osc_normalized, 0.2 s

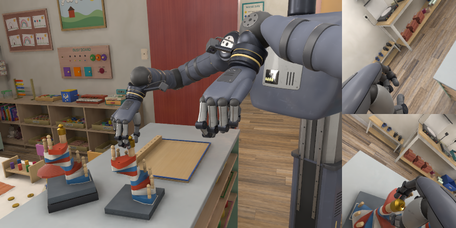R 476 -287 228, -1 -1 -100, 88 47 -1, 33, tips 15 23 124, 24 71 125, 7 71 125, -10 39 63, -21 39 58. L 452 114 354, 0 0 -100, -98 -18 0, 9, tips 18 -30 106, 18 -64 107, 7 -44 74, -10 -40 66, -22 -39 59. Base. Camera 782 494 541, -49 -83 -26, -85 52 -5

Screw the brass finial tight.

[0.009, -0.006, 0.001, -0.005, -0.008, 0.560, 0.33, 0.000, 0.000, 0.000, 0.000, 0.000, 0.000, 0.000, 0.000, 0.000, 0.000, 0.000, 0.000, 0.000, 0.000, 0.000, 0.000, 0.000, 0.000, 0.000, 0.000, 0.000, 0.80, 0.000, 0.000, 0.000, 0.000, 0.000, 0.000, 0.000, 0.000, 0.000, 0.000, 0.000, 0.000, 0.000, 0.000, 0.000, 0.000, 0.000, 0.000]
